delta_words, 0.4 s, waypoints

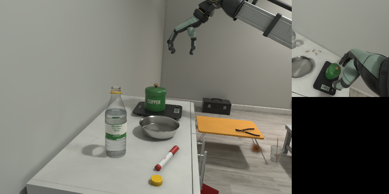R 150 76 918, 1 100 -1, -96 1 29, 60, tips 15 8 124, 21 83 126, 4 83 125, -12 84 122. Camera 372, 1 29 96, 100 -4 0

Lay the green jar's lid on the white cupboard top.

R left 66 down 77 away 44 cw 6 close 8t500504500i500498500m500498500r500498500
